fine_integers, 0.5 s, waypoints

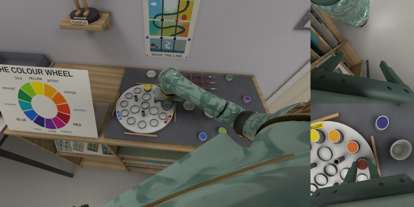R 413 -277 864, 15 -10 -98, -59 -81 -1, 31. L 222 276 705, 10 -2 -99, -16 99 -4, 110. Base. Head -30 55. Camera 105 -35 1428, 50 -29 -82, -50 -87 0
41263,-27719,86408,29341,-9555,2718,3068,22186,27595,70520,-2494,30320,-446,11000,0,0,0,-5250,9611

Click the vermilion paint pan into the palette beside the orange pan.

41248,-27818,86769,29337,-9538,2584,31,22294,27526,70542,-2496,30332,-426,11000,-4,-3,-2,-5232,9609
